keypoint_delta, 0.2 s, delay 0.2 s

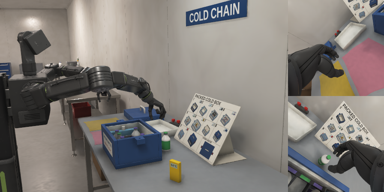R 50 376 1385, -1 100 0, 94 1 34, 38, tips 13 14 105, 20 64 105, 5 65 106, -8 33 56, -18 33 50. L -275 340 1731, 0 100 0, -94 0 -35, 39, tips 12 -14 105, 20 -65 105, 5 -66 105, -8 -34 55, -18 -33 50. Base. Camera 563, -1 18 98, 100 4 0

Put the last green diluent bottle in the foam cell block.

R546535511506501502498500498t500501500i500500500m500500500r500500500l500500499 L500500500504500502496501499t500500500i500500500m500500500l500500500 B500500500
